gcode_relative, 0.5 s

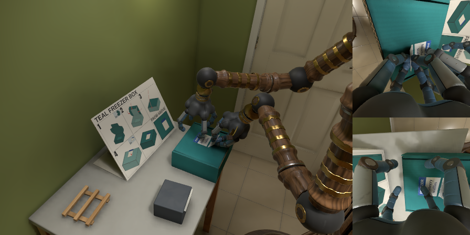R 627 12 935, 16 -8 -98, -85 49 -18, 97, tips 0 -60 179, 60 0 178, -1 56 177, -60 0 179. L 504 18 933, 51 14 -85, 40 83 38, 3, tips 0 11 179, 11 -1 179, 0 -12 179, -12 -1 179. Base. Camera 77 799 1671, 53 -62 -59, -74 -67 4

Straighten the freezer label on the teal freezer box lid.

T1 G91 G1 X0.0 Y0.0 Z0.0 A0.0 B0.0 C0.0 S106.8
T1 M100 (middle) 1.1 3.6 1.4
T2 G91 G1 X1.0 Y0.2 Z0.3 A0.0 B0.0 C0.0 S13.3
T2 M100 (thumb) 0.5 9.6 1.7
T2 M100 (index) 10.7 0.3 1.4
T2 M100 (middle) 0.2 -9.7 1.6
T2 M100 (ring) -9.8 1.2 0.7
